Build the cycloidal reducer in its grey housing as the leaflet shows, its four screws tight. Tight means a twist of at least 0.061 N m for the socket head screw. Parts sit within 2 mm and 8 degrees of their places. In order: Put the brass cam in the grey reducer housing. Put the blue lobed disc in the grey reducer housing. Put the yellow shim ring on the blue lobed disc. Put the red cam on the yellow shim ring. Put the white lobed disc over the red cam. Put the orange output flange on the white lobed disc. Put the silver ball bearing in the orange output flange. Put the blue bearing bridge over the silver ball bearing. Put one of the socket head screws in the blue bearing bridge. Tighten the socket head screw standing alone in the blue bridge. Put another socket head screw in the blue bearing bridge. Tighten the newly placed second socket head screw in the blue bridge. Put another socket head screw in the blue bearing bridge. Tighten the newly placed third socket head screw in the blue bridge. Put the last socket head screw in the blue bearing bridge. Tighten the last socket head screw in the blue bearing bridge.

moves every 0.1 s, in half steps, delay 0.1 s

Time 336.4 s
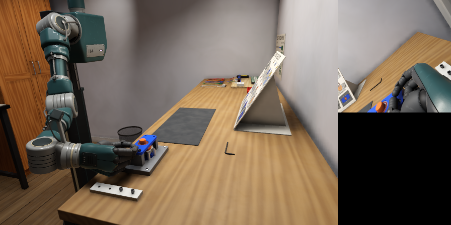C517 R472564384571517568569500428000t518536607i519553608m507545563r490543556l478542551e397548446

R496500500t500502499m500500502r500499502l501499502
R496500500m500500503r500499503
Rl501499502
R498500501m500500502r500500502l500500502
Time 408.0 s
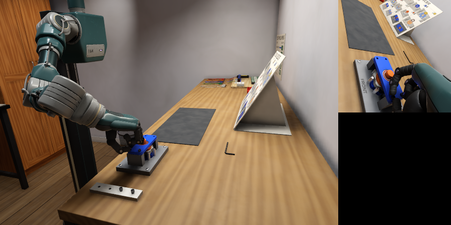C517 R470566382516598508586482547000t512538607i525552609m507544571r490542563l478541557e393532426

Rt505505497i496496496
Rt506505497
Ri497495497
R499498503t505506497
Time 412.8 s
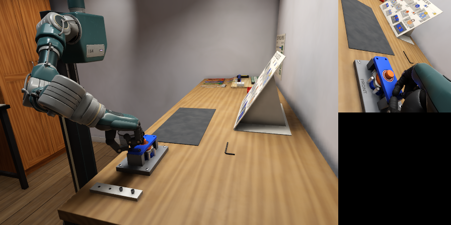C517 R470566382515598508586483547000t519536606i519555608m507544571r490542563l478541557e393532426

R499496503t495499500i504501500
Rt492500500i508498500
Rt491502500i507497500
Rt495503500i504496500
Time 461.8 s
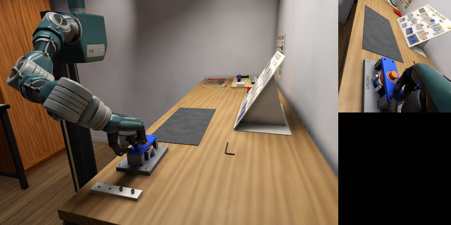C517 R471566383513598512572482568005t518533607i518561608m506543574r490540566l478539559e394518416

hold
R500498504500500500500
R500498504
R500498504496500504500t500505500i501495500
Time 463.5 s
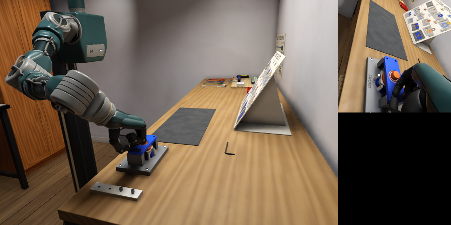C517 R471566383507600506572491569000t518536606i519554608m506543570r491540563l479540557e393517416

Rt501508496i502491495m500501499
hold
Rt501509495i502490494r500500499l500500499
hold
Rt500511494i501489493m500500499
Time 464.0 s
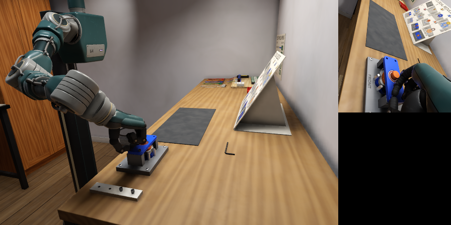C517 R471566383507600506572491569000t518536606i520553608m506544569r490541562l479540556e393517416

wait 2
Rt501512493i502487492r500501499l500501499
hold
Rt502514492i503486491m500500499
R499500503500504500500
R498500501500512500500
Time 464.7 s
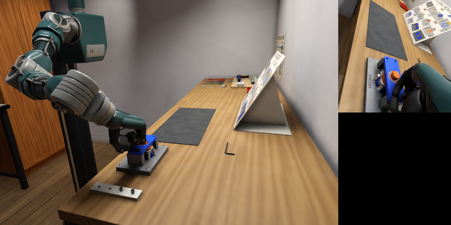C517 R471566383507600506572491569000t518536606i519554608m506544568r490542560l478541555e393517416

R498500501500518500500t502515491i503485489m500500499r500500499l501500499
R498500501500520500500
R498500501500520500500t503516490i504484488
R498500501500520500500
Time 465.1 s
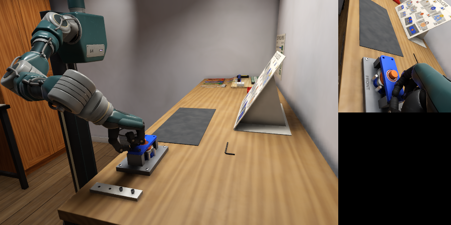C517 R471566383507600505580491559000t517536606i519554608m506544567r490541560l479541554e389519416

R498500501500522500500t503517489i504483487r500500499
R498500501500522500500
R498500501498520501500t503519488i504482486m500500499r500501499l500500499
R498500501500520500500
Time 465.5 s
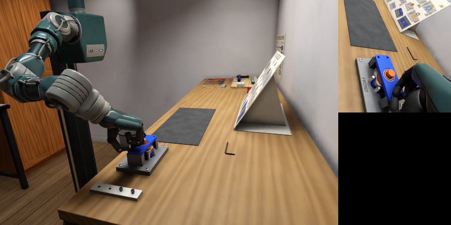C517 R471566383508600504588491546000t517536606i519554608m506544567r490541559l479541554e384520417

R498500501499522498500t504520487i505481485
R498500501499522498500
R498500501500520500500t505521486i505480484m500500499r500500499
R498500501500520500500
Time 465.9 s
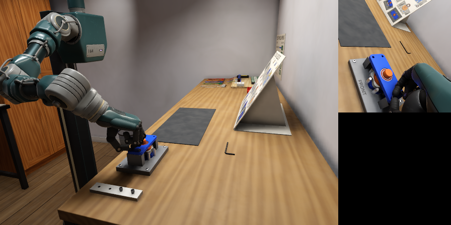C517 R470566383508600503594491532000t516536606i519554609m506544566r490542558l478541553e379521417

R498502501500522500500t505522485i505479483l500501499
R498502501500522500500
R498502501500520500500t506523484i506478482m500501499
R498502501500520500500
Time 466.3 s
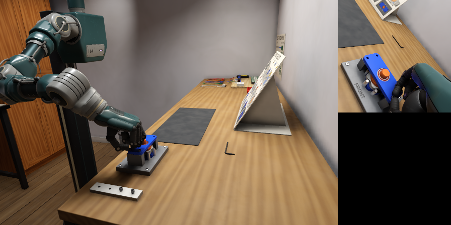C517 R470566383509600502598491518000t516536606i519554609m506544565r490542558l478541552e374521418

R498502501500516500500t506524483i505478481
hold
Rt506525481i506477480r499501499
hold
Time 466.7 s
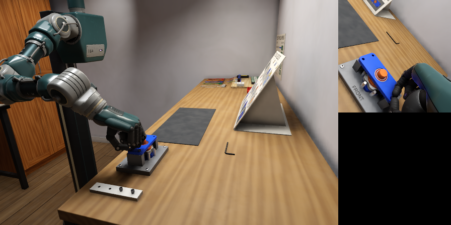C517 R470566382509600501599491509000t516536606i519554608m506545564r490543557l478542552e372521418

hold
R498502501500510500500t506526480i506476479m500500499r500500499l500500499
R498502501500518500500
R496502502500522500500
R498502501500520500500
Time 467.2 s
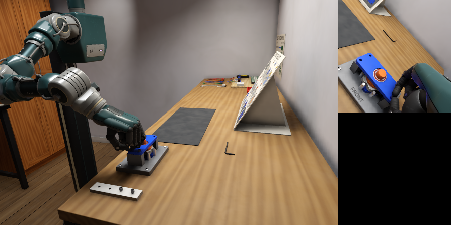C517 R470566382509600500600491500000t516537606i519554608m507545563r490543556l478542551e371521418

R499502503498512501500e490494498
hold
hold
R499502503500508500500
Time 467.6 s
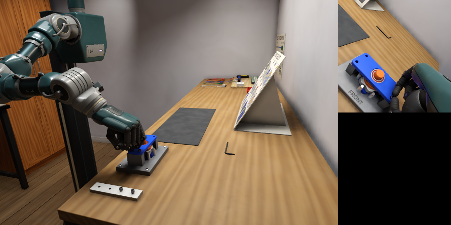C517 R470566382509600499599491493000t516537606i519554608m507545563r490543556l478542551e368520418

R497502504500518500500
R497502504500522500500
R499502503500520500500
hold
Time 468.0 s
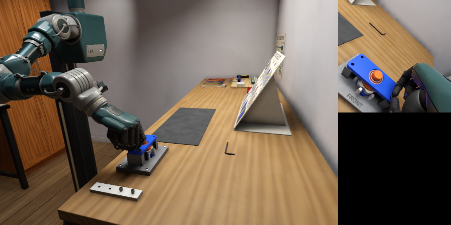C517 R470566382509600498598491481000t516537606i519553608m507545563r490543556l478542551e367520418

R499502503500504500500
hold
Rt508526479
R499502503500502500500
R499502503500510500500
R497502504500516500500
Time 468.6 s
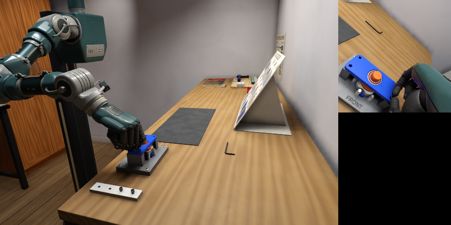C517 R470566382508600498597491477000t516537606i519553608m507545563r490543556l478542551e367520418

R498502505500520500500
R498502505500520500500
R498502505500514500500
hold
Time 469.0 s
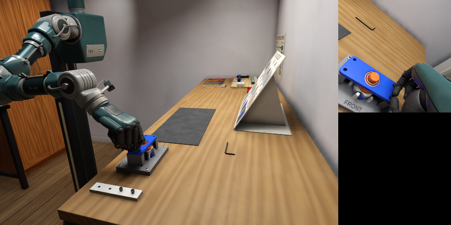C517 R470566382508600496593491464000t517537606i519553608m507545563r490543556l478542551e366522419

hold
R500504504500508500500
R498504505500516500500
R498504505500520500500
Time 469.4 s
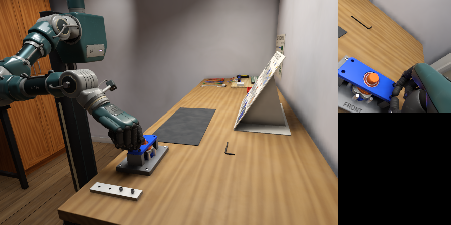C517 R470566382508600496591491460000t517537606i519553608m507545563r490543556l478542551e366522420

R500504504500520500500
R500504504502514499500
hold
hold
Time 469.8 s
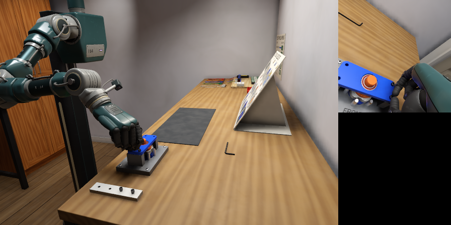C517 R470566382508600495586491449000t516537606i519553608m507545563r490543556l478542551e366525421

R500504504500510500500
R500504504500518500500
R500504504500522500500
R500504504501520502500
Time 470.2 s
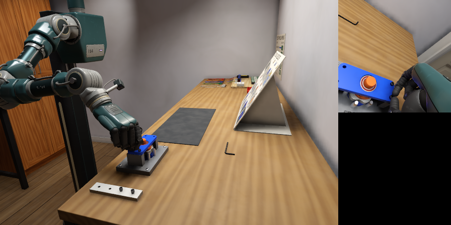C517 R469566382508600495582491444000t516537606i519553608m507545563r490543556l478542551e367526422

R501504506501514502500
R501504506500506500500
hold
hold
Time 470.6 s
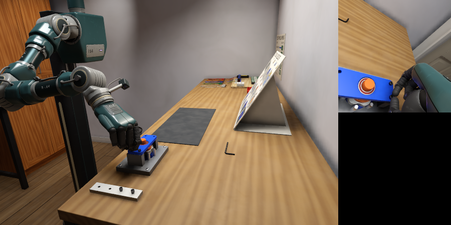C517 R469566382507600494576491436000t516537606i519553608m507545563r490543556l478542551e368528424

R499498503
hold
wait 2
R502500504t505517489i504484489
R503502505t501503498i501497498
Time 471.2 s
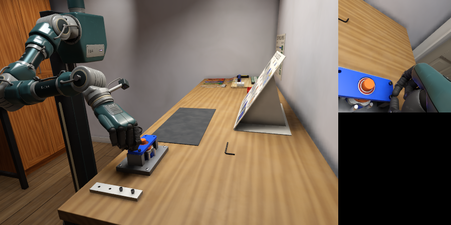C517 R469566382507600494576491436000t517537606i519553608m507545563r490543556l478542551e368528423

Rt500499500i500501500
R501504506t500498500i500502500
Rt500498500i499503500
Rt500497500i499503500
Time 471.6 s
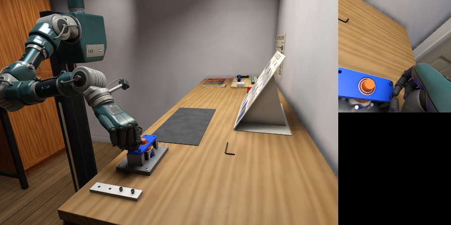C517 R470566382507600494576491436000t516536606i519554608m507545563r490543556l478542551e368528424

R499498503t501493501i499508500m500499503r500499502l501499502
Rt501495500i499506500m500499507r501497504l501498503
Rt501498500m500498507r500498506l501498505
Rt501502500m500500506r500499504
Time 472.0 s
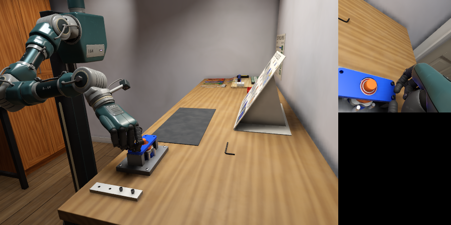C517 R470566382507600494576491436008t517530607i518562608m507544567r490541558l478540553e368529424

R498492501t500502500m500500504
R498476496498502501500r500500502l500500502
R497466481498508505500m500500502r500500502
R496472453498518514500r500500502l500500502
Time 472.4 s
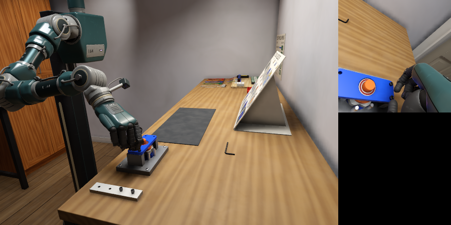C517 R470564382507600494576491435006t517531607i518562608m507543573r490540563l479539557e368528423

R497482428496528520500r500500502
R497492419493536521500r500500502l501500502
R496506421491536522500
R496524430489534523500
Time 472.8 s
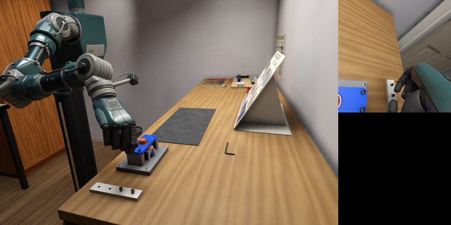C517 R468560367492599491562498422006t517532606i518562608m507543574r490540565l479539559e380525420

R495534446489526519500
R498538474492516511500
R499534494
R498522501
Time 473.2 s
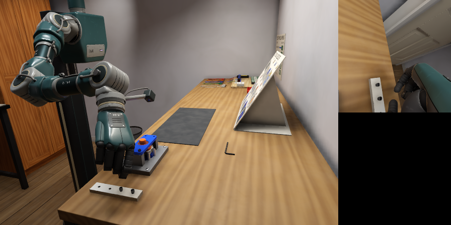C517 R468567355478597489546501411006t517532606i518562608m507543574r490540566l479539560e392525420

R497510504
hold
hold
hold
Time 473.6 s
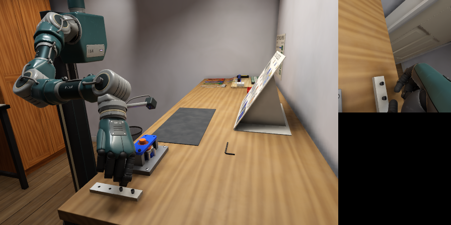C517 R468570355477597488546500411006t517532606i518562608m507543574r490540566l479539560e393526421

R498510501500502500500
R500522500
R501524502
R499518503
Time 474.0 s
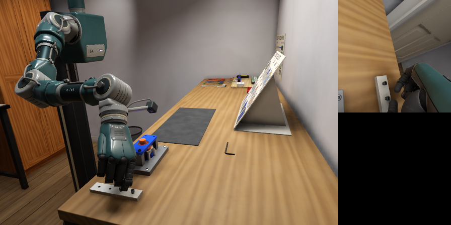C517 R468574355477597489545500411006t517532606i518562608m507543574r490540566l479539560e394526422

R499514503
R499510503
R499506503
R497502504
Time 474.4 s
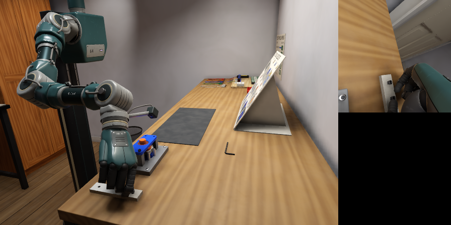C517 R468577355477597489545500411006t517532606i518562608m507543574r490540566l479539560e394527423

hold
R499498503
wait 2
R497496504498500501500t500503500i500497500
Rt500505500i501495500
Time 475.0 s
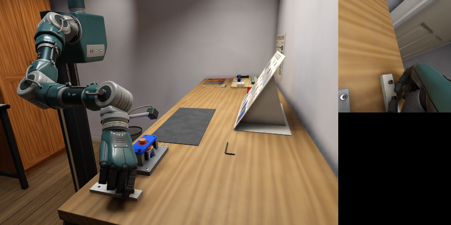C517 R468577355477597488545500411006t517532606i518562608m507543574r490540566l479539560e394528423

Ri501494500
Ri501494500
Ri500494500
Rt500497500i500499499
